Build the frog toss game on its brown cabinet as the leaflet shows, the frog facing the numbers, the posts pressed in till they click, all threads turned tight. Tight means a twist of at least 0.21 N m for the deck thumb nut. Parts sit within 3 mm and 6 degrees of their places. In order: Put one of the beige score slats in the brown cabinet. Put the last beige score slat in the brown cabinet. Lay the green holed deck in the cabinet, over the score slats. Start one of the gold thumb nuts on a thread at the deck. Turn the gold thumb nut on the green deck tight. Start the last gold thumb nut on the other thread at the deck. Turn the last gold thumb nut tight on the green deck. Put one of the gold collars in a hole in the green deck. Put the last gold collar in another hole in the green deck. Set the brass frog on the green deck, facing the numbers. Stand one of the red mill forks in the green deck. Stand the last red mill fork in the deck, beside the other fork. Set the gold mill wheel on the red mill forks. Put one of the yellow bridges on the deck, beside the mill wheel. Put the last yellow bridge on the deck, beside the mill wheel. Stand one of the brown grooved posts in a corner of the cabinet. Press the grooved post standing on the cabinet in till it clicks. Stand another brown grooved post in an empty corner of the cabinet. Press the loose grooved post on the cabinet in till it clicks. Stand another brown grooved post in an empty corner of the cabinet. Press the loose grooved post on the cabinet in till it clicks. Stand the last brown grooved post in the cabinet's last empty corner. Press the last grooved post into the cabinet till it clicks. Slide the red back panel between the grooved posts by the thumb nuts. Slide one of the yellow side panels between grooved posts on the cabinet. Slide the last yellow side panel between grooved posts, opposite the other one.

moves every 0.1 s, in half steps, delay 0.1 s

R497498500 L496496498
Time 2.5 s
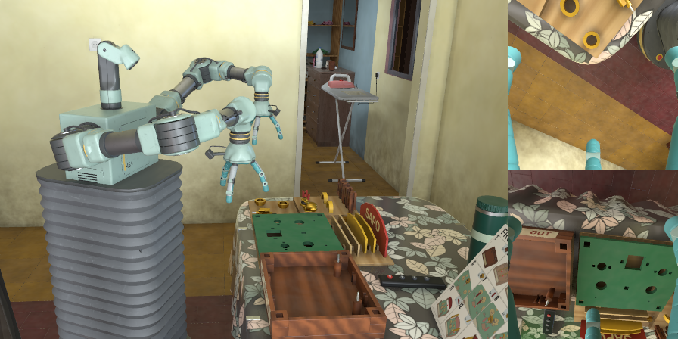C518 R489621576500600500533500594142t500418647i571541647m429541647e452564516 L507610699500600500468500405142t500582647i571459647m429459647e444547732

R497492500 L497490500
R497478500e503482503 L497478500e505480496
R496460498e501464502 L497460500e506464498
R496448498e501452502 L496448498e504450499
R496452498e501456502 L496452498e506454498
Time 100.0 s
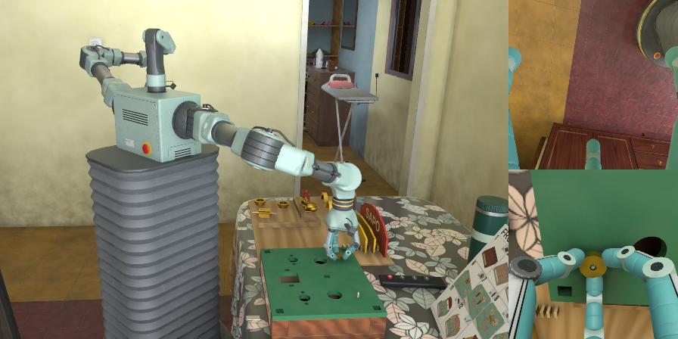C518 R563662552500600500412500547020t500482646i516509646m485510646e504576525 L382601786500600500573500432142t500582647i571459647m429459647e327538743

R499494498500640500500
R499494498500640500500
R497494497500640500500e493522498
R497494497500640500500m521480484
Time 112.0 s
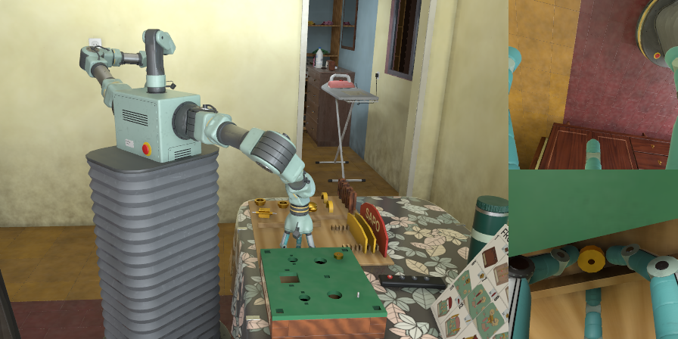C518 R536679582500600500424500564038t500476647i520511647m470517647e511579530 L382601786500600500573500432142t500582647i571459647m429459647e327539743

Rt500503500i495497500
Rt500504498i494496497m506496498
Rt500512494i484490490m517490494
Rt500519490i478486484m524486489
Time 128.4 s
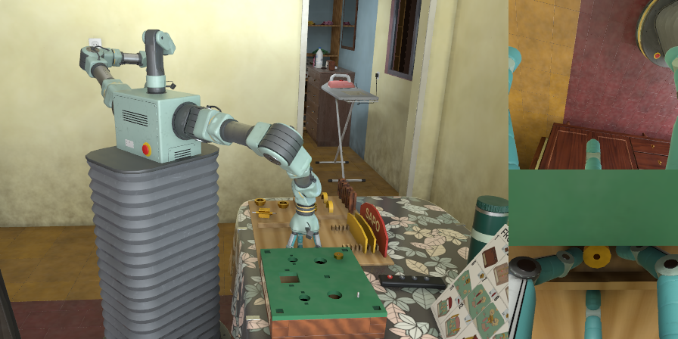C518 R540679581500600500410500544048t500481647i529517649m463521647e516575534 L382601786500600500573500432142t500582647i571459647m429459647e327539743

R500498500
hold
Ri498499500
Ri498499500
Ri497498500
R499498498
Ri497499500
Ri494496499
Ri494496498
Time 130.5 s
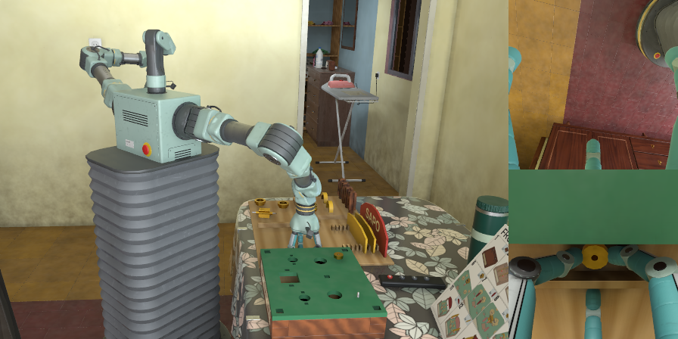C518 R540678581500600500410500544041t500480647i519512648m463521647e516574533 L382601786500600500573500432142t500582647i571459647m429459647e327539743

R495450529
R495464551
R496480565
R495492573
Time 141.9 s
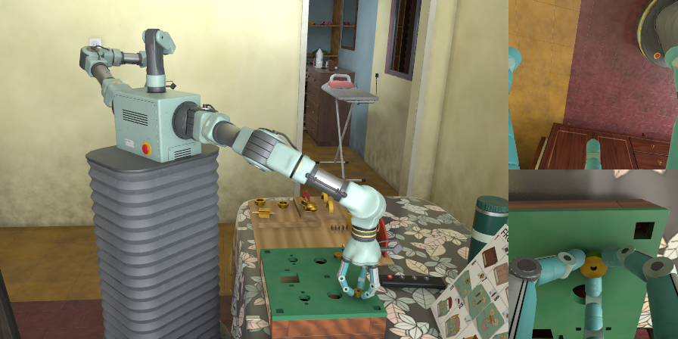C518 R567661502500600500446500416020t500482646i516509646m484509646e506577526 L382601786500600500573500432142t500582647i571459647m429459647e327538743

R499498498502642499500i475490486
R499498498500640500500
R497498500500640500500e499500498
R497498500500640500500
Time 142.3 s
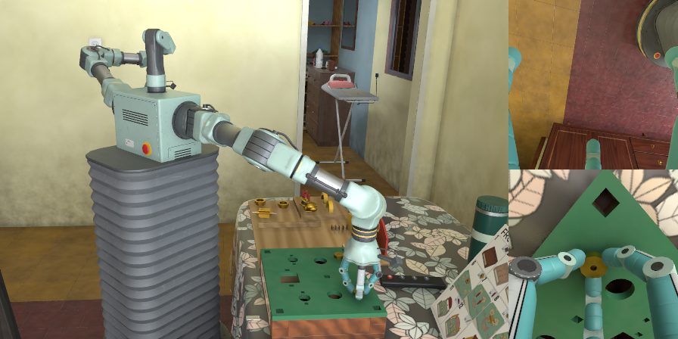C518 R567661502500600500402500480020t500482646i516509646m484509646e506577526 L382601786500600500573500432142t500582647i571459647m429459647e327538743

R497498500500642500500
R497498500502642499500
R497496500502642499500e499502496
R497496500502640499500
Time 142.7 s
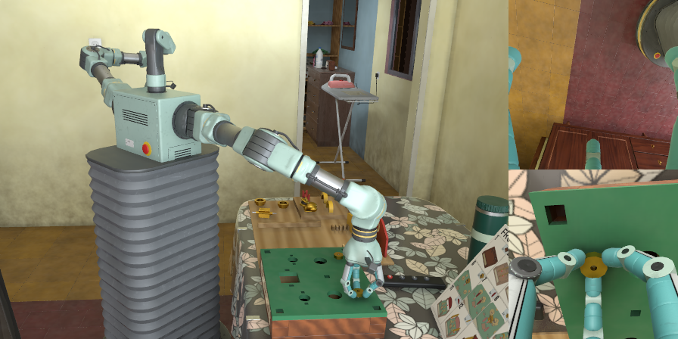C518 R567661502501600500424500565020t500482646i516509646m484509646e506576526 L382601786500600500573500432142t500582647i571459647m429459647e327538743

R497498500500640500500
R497498500500642500500
R497496500500642500500e502502499
R498496501500642500500
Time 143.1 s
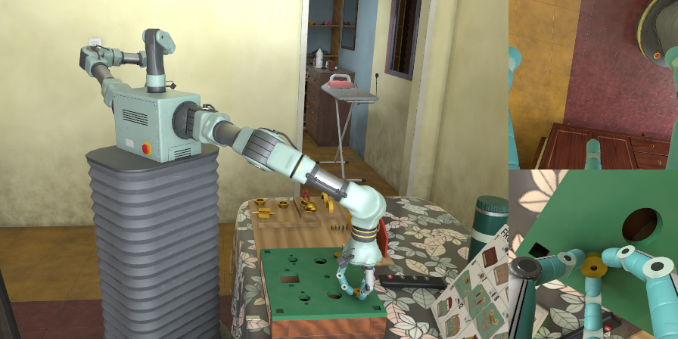C518 R567661502500600500484500599020t500483646i516509646m484509646e506576526 L382601786500600500573500432142t500582647i571459647m429459647e327538743

R500496500502640499500
R500496500502640499500
R499496498502640499500e502500499
R500498500500642500500
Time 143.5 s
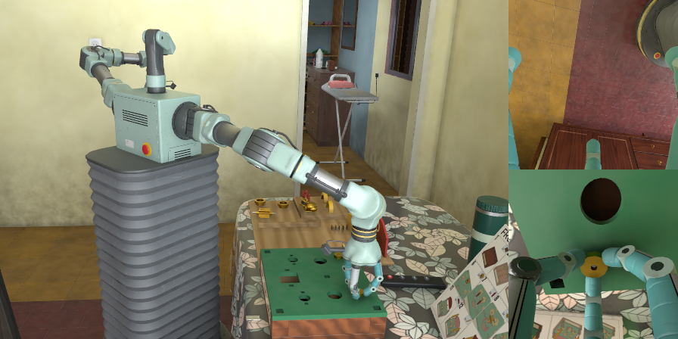C518 R567661502500600500560500580020t500483646i516509646m485509646e506576526 L382601786500600500573500432142t500582647i571459647m429459647e327539743

R500496500500642500500
R500498500500642500500e500502500
R499496498502640499500i474491485
R499496498502634499500
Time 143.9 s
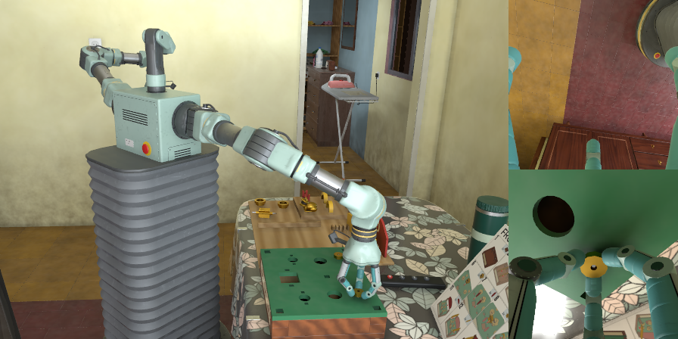C518 R567661502500600500599500512020t500482646i516509646m485509646e506576527 L382601786500600500573500432142t500582647i571459647m429459647e327538743

R499496498500596500500
R499496498499554498500
hold
hold
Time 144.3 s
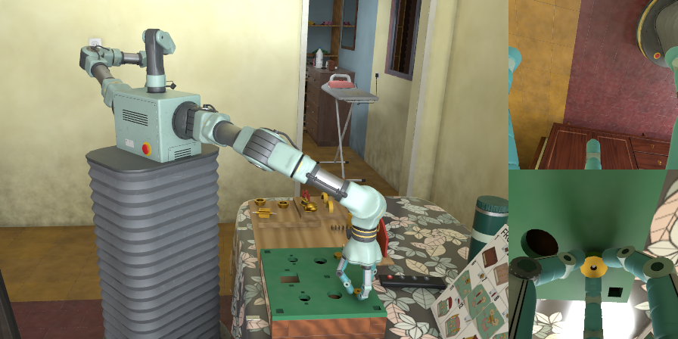C518 R567661502500600500592500461020t500482646i516509646m484509646e506576527 L382601786500600500573500432142t500582647i571459647m429459647e327538743

R500496497500500500500
hold
hold
hold
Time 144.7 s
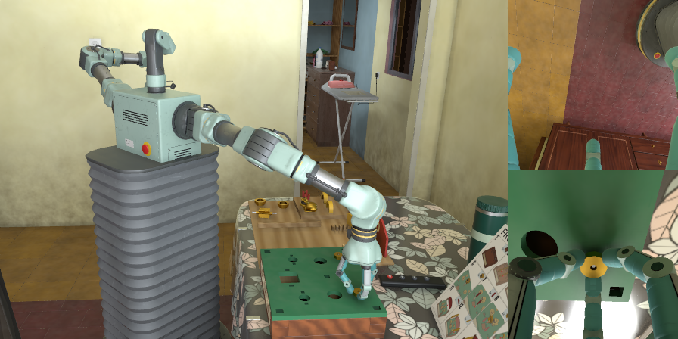C518 R567661502500600500592500460020t500482646i516509646m484509646e506576527 L382601786500600500573500432142t500582647i571459647m429459647e327538743

R497498500500500500500
hold
hold
hold
R499498498499486498500t500512494i484494492m517490490
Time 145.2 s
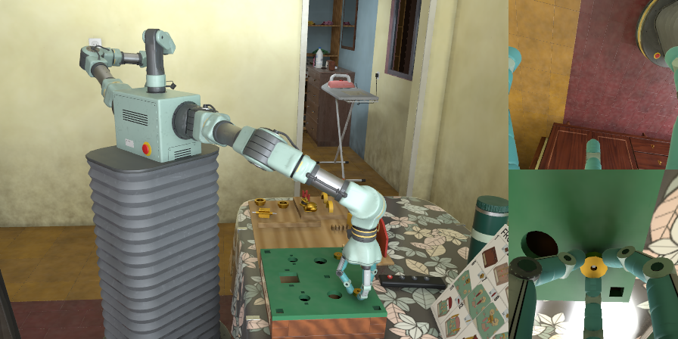C518 R567661502500600500592500460020t500483646i516510646m484509646e506576526 L382601786500600500573500432142t500582647i571459647m429459647e327538743

R500498497499470498500t500502499i497499499m503498499
R500498497499432498500t500499500i501500500m499501500
R500498497500398500500t500498500i502501500m499502500
R499498498500372500500t500497500i503502500m498502500
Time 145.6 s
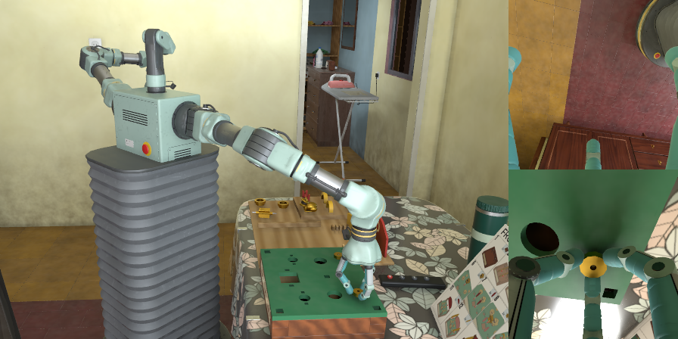C518 R567661502501600500598499481024t500480646i517510646m482509647e506576526 L382601786500600500573500432142t500582647i571459647m429459647e327538743

R499498498500360500500i503502500m498502500e499504498
R499498498500358500500t500498500
R499498498500358500500t500498500m498501500
R497496500500358500500t500498500i501500500m498501500
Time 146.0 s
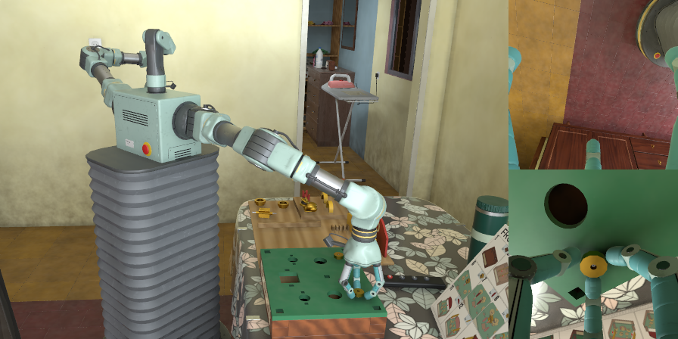C518 R567662502501600500583500555030t500477646i520512646m480511647e506576526 L382601786500600500573500432142t500582647i571459647m429459647e327539743

R498496501499358498500i501500500e497502497
R498498501499356498500t500499500
R497498500497358500500
R497498500498358501500
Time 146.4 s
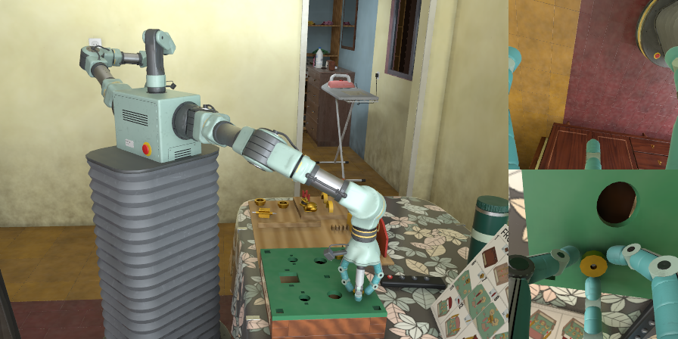C518 R567661502501600500517500599033t500476646i521512646m479512647e506576526 L382601786500600500573500432142t500582647i571459647m429459647e327538743

R497496500498358501500e500500500
R500496500500358500500
R499498498500358500500
R496498498500358500500
